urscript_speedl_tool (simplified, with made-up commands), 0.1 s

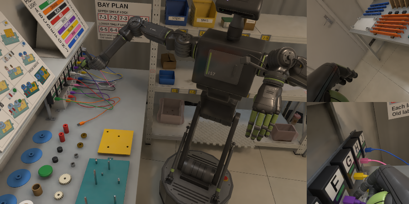R -419 757 1335, -78 62 8, 7 -4 100, 0, tips 10 40 122, 15 63 126, 6 43 69, -10 41 61, -22 40 56. L 355 516 598, 0 100 0, 44 0 90, 96, tips 15 12 123, 21 -106 124, 4 -106 125, -13 -107 122, -28 -104 102. Base. Camera 889, 3 60 80, 100 -6 0

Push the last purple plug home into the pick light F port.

right: speedl(in_tool([-0.004, 0.002, -0.014, 0.00, 0.00, 0.00]), a=5)
right: rq_move(240)
right: set_thumb([0.008, -0.025, 0.000])
right: set_index([0.009, 0.027, 0.001])
right: set_middle([0.000, 0.000, 0.000])
right: set_ring([0.000, 0.000, 0.000])
right: set_little([0.000, 0.000, 0.000])
left: speedl(in_tool([0.006, -0.004, 0.001, -0.01, -0.02, 0.00]), a=5)
left: rq_move(0)
left: set_thumb([0.000, 0.000, 0.000])
left: set_index([0.000, 0.000, 0.000])
left: set_middle([0.000, 0.000, 0.000])
left: set_ring([0.000, 0.000, 0.000])
left: set_little([0.000, 0.000, 0.000])
set_base([0.000, 0.000, 0.00])
